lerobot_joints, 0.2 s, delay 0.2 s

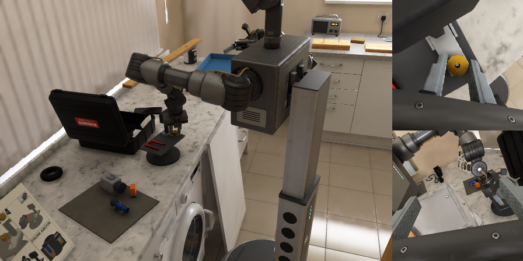R joints -3 58 35 135 -52 46 -89, 338 -275 1356, 14 99 -7, 97 -15 -17, 110. L joints 98 9 -129 108 -39 -19 -39, 502 47 1028, 26 -23 -94, -67 -75 0, 29. Torso joints 925. Base. Camera -429 1258 1927, 48 -72 -51, -85 -53 -5
{"right_j1.pos": -2.7, "right_j2.pos": 58.3, "right_j3.pos": 34.9, "right_j4.pos": 135.2, "right_j5.pos": -52.5, "right_j6.pos": 45.9, "right_j7.pos": -88.8, "right_grip.pos": 100, "left_j1.pos": 98.5, "left_j2.pos": 8.5, "left_j3.pos": -129.4, "left_j4.pos": 108.1, "left_j5.pos": -38.9, "left_j6.pos": -19.3, "left_j7.pos": -38.7, "left_grip.pos": 27, "t1.pos": 924.8, "forward.pos": 0.0, "left.pos": 0.0, "turn_left.pos": 0.0}

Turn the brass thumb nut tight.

{"right_j1.pos": -2.9, "right_j2.pos": 58.3, "right_j3.pos": 35.1, "right_j4.pos": 134.9, "right_j5.pos": -52.6, "right_j6.pos": 46.2, "right_j7.pos": -89.1, "right_grip.pos": 100, "left_j1.pos": 94.1, "left_j2.pos": 6.0, "left_j3.pos": -120.9, "left_j4.pos": 107.0, "left_j5.pos": -56.0, "left_j6.pos": -24.6, "left_j7.pos": -12.1, "left_grip.pos": 38, "t1.pos": 924.8, "forward.pos": 0.0, "left.pos": 0.0, "turn_left.pos": 0.0}
